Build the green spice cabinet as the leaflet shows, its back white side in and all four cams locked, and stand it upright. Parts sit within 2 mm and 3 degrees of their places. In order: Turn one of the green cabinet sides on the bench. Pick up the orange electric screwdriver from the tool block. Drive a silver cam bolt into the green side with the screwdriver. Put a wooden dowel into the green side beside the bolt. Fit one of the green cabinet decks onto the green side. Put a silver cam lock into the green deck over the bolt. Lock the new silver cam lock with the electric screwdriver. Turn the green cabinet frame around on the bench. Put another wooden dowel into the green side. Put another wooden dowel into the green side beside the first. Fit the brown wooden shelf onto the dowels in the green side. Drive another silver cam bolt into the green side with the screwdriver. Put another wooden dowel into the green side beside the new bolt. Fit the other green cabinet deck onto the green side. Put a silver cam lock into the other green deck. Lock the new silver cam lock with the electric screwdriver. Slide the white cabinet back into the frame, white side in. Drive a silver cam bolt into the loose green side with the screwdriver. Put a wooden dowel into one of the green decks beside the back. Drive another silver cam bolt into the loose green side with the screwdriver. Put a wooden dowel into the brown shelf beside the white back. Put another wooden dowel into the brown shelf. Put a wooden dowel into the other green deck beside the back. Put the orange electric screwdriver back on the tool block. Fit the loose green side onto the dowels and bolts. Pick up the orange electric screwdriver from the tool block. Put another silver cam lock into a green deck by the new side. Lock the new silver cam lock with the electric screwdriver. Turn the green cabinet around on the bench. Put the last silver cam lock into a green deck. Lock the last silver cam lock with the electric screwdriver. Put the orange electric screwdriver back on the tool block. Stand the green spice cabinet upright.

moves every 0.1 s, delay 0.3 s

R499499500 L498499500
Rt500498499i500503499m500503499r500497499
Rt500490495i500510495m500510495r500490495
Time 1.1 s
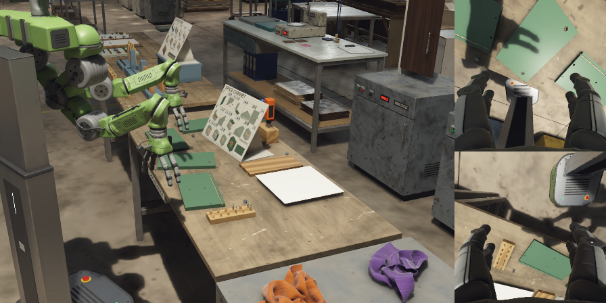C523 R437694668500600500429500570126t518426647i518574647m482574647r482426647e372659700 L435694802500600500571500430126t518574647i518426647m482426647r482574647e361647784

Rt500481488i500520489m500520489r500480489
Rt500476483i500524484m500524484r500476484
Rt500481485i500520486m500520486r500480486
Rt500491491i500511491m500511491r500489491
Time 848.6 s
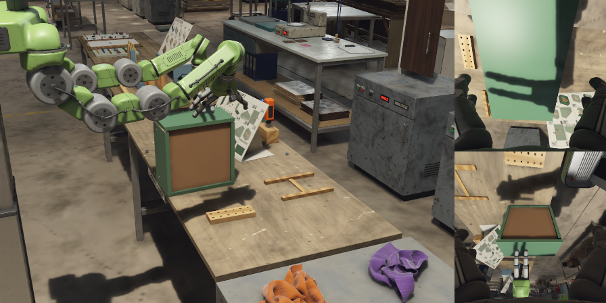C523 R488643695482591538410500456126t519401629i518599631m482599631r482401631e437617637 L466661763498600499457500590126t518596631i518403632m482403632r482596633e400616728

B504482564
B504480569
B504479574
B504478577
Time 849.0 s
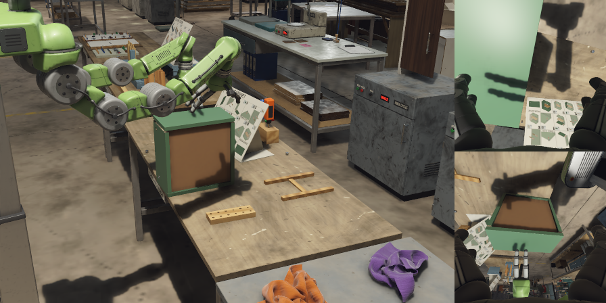C523 R482643712476591535418500443126t519401629i518599631m482599631r482401631e440617648 L450661776499600499444500583126t518596631i518403632m482403632r482596633e390616732

B505478578
B505478579
L499499498 B505478579
B504478577
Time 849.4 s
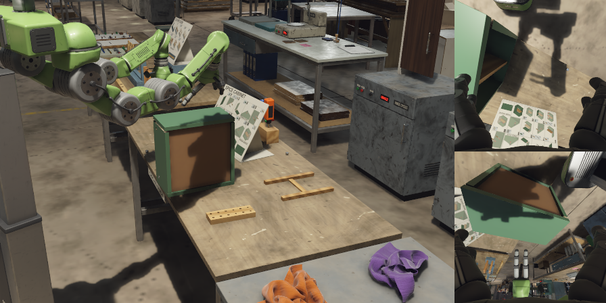C523 R467643736469591528433500426126t519401629i518599631m482599631r482401631e441617664 L422661791499600498427500568126t518596631i518403632m482403632r482596633e373616734

B504479573
B504480570
B504482564
B503484558
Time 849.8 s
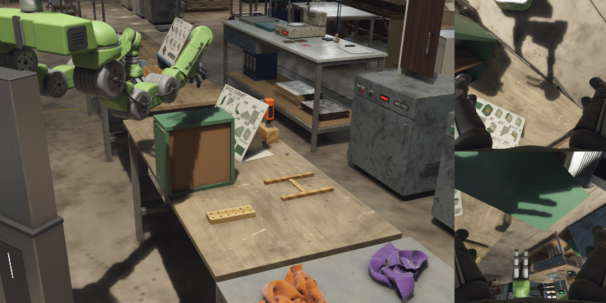C523 R446643757463591520452500412126t519401629i518599631m482599631r482401631e438617681 L390661800500600498412501548126t518596631i518403632m482403632r482596633e356616733

B502486550
B502488542
B502490534
B501493525
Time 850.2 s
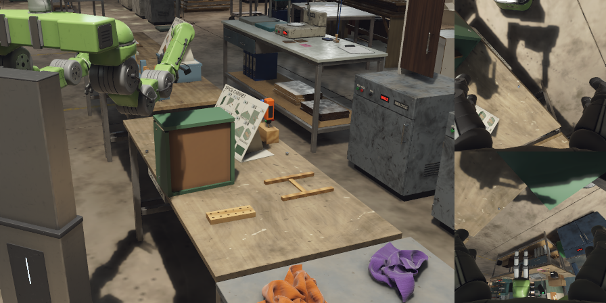C523 R426643770460591512471500404126t519401629i518599631m482599631r482401631e433617694 L362661801500600498405501530126t518596631i518403632m482403632r482596633e341616729

B500496515
hold
hold
B500500500
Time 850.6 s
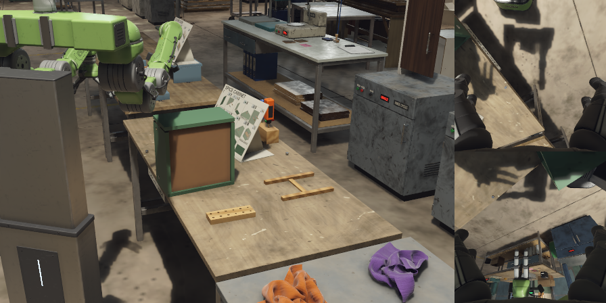C523 R413643776459591508481500402126t519401629i518599631m482599631r482401631e429617701 L346661799500600498402501519126t518596631i518403632m482403632r482596633e334616725

hold
hold
hold
hold
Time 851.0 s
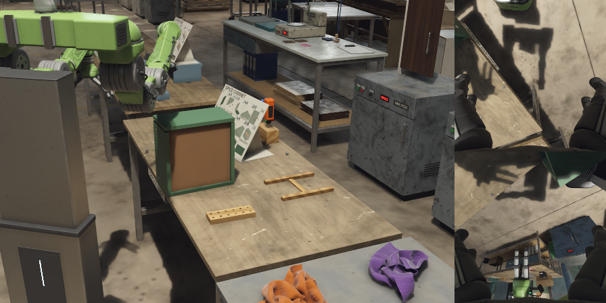C523 R412643776459591508482500402126t519401629i518599631m482599631r482401631e428617701 L345661799500600498402500518126t518596631i518403632m482403632r482596633e334616725

R509500496500498499500t500502502i500497502m500497502r500503502 L505498494500502500500t500499502i500503502m500502501r500497502
R520502495500496497500t500508507i500491506m500491506r500509506 L512498490500504500500t500493506i500509506m500508505r500491506
R538505492501492494500t500512509i500487508m500487508r500513508 L524498483500507500500t500489509i500512508m500512507r500488508
R554507489502488491500t500514510i500488507m500488507r500512507 L534497477500510500500t500488509i500511507m500511507r500489507
R562508488502487490500t500513508i500491506m500491506r500510506 L542496472500512500500t500489508i500510507m500510507r500489508
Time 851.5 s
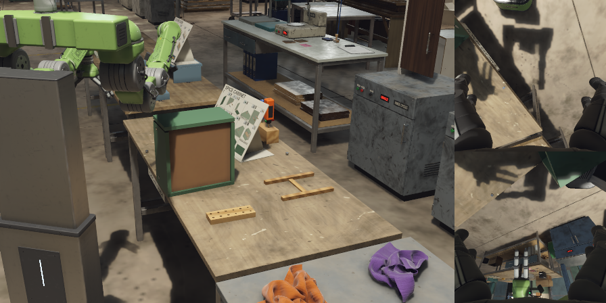C523 R413643776459591507483500401126t519402629i518598631m482598631r482401631e429617701 L345660798500600498402501519126t518596631i518404632m482403632r482595633e334616724

R563508488501487489500t500510507i500489507m500489507r500511507 L545496470500513500500t500489507i500512507m500511507r500488507
R563508488501486489500t500509506i500490507m500490507r500510507 L546496469500513500500t500490505i500512506m500512506r500488505
R562508489502486489500t500507503i500489505m500489505r500510505 L545496470500514500500t500491503i500513504m500513504r500486503
R560508489502487489500t500508502i500488503m500488503r500511503 L545496470500514499500t500493501i500511501m500511502r500490501
